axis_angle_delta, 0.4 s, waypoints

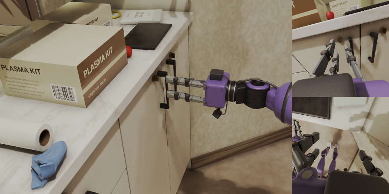R 652 -96 1041, 0 0 -100, 0 -100 0, 128. L 629 230 808, 100 0 0, 0 -100 0, 26. Camera 346 1060 1322, 36 -77 -53, -93 -37 -9

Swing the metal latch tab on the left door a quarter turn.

right position: 0.0 0.0 0.0
left position: 0.5 -0.1 0.0; rotation: -0.12 -0.41 0.90 0.2; gripper: 2.6
